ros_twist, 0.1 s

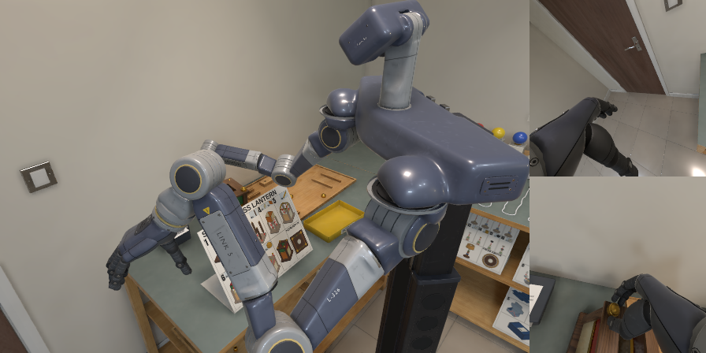R 547 -588 211, -1 0 -100, 30 -95 -1, 25, tips 15 27 124, 24 68 125, 6 68 125, -10 43 56, -22 42 51. L 535 210 504, 0 0 -100, -100 0 0, 96, tips 15 12 123, 21 -106 124, 4 -106 125, -13 -107 122, -28 -104 102. Base. Camera 338 689 963, -3 -87 -49, -100 6 -4

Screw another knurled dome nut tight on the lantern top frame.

right_twist: {linear: {x: 0.007, y: -0.001, z: 0.001}, angular: {x: 0.04, y: -0.04, z: 1.89}}
right_gripper: {position: 0.026}
right_thumb: {thumb_x: 0.000, thumb_y: 0.000, thumb_z: 0.000}
right_index: {index_x: 0.000, index_y: 0.000, index_z: 0.000}
right_middle: {middle_x: 0.000, middle_y: 0.000, middle_z: 0.000}
right_ring: {ring_x: 0.001, ring_y: -0.012, ring_z: 0.021}
right_little: {little_x: -0.004, little_y: -0.010, little_z: 0.011}
left_twist: {linear: {x: 0.000, y: 0.000, z: 0.000}, angular: {x: 0.00, y: 0.00, z: 0.00}}
left_gripper: {position: 0.096}
left_thumb: {thumb_x: 0.000, thumb_y: 0.000, thumb_z: 0.000}
left_index: {index_x: 0.000, index_y: 0.000, index_z: 0.000}
left_middle: {middle_x: 0.000, middle_y: 0.000, middle_z: 0.000}
left_ring: {ring_x: 0.000, ring_y: 0.000, ring_z: 0.000}
left_little: {little_x: 0.000, little_y: 0.000, little_z: 0.000}
cmd_vel: {linear: {x: 0.000, y: 0.000}, angular: {z: 0.00}}
